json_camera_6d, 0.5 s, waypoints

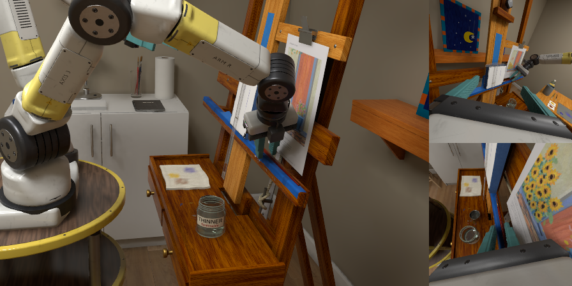R 124 18 1153, 1 56 83, 95 -25 16, 23. L -149 -287 1411, 81 43 -41, -52 18 -84, 110. Camera 1432, 5 -95 -31
{"right": {"position": [0.124, 0.018, 1.153], "rotation": [-0.297, -0.792, 0.533, 0.955, -0.252, 0.157], "gripper": 0.023}, "left": {"position": [-0.149, -0.287, 1.411], "rotation": [0.285, -0.885, -0.369, -0.519, 0.181, -0.835], "gripper": 0.110}}

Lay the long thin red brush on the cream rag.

{"right": {"position": [0.120, 0.019, 1.153], "rotation": [-0.293, -0.794, 0.533, 0.956, -0.244, 0.164], "gripper": 0.023}, "left": {"position": [-0.149, -0.288, 1.411], "rotation": [0.284, -0.885, -0.369, -0.519, 0.181, -0.835], "gripper": 0.110}}
